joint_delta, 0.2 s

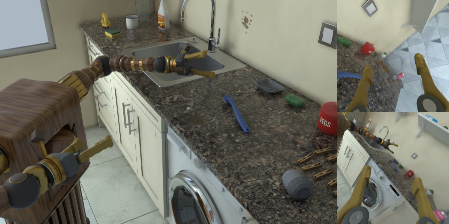R joints 161 74 35 139 16 -20 70, 334 -110 1129, 24 97 -6, 90 -20 39, 100. L joints 127 104 64 113 19 1 -48, 499 492 1109, 97 -18 19, -24 -38 89, 100. Torso joints 288. Camera 733 -696 1640, -27 81 -53, 95 31 -1

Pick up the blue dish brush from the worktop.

R499500500500500500500500 L377442586394322347489500
